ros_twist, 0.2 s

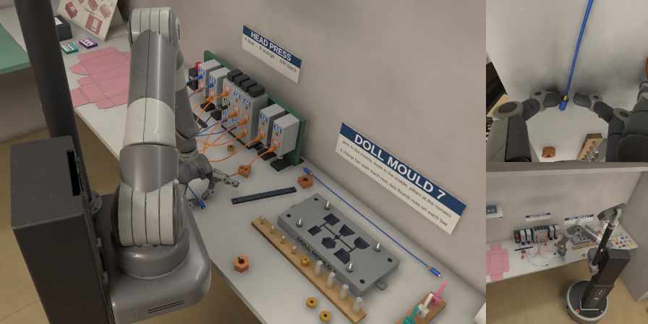R 281 411 6, 15 -17 -97, 94 32 8, 19, tips 0 -22 158, 30 125 157, 0 20 160, -30 125 157. Base. Camera -22 -604 1107, 30 69 -66, 94 -35 6

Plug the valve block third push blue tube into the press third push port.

twist: {linear: {x: -0.002, y: -0.002, z: -0.018}, angular: {x: 0.00, y: 0.00, z: 0.00}}
gripper: {position: 0.019}
thumb: {thumb_x: 0.000, thumb_y: 0.000, thumb_z: 0.000}
index: {index_x: 0.000, index_y: 0.000, index_z: 0.000}
middle: {middle_x: 0.000, middle_y: 0.000, middle_z: 0.000}
ring: {ring_x: 0.000, ring_y: 0.000, ring_z: 0.000}
cmd_vel: {linear: {x: 0.000, y: 0.000}, angular: {z: 0.00}}
